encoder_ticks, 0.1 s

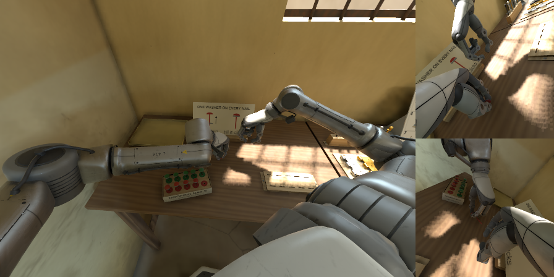R joints -18 72 23 125 99 -71 -21, 419 -468 917, -8 8 -99, 72 70 0, 5, tips 17 36 122, 19 66 124, 7 47 80, -11 44 71. L joints 84 1 -87 92 51 -49 48, 455 -342 870, 2 -2 -100, -29 96 -2, 2, tips 17 -41 134, 26 -61 135, 6 -58 136, -11 -46 60. Torso joints 682. Base. Head -34 43. Camera 122 -52 1386, 60 -41 -68, -57 -82 0
1845,2873,2314,3470,3169,1241,1813,5,17,36,122,19,66,124,7,47,80,-11,44,71,3008,2061,1057,3091,2629,1490,2590,2,17,-41,134,26,-61,135,6,-58,136,-11,-46,60,682,0,0,2048,1656,2537

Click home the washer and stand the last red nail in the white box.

1845,2873,2314,3471,3169,1241,1813,5,17,35,122,19,66,124,7,47,79,-11,44,72,3029,2109,1053,3126,2715,1581,2424,0,17,-55,129,24,-54,132,6,-50,131,-11,-45,61,682,0,0,2048,1656,2537
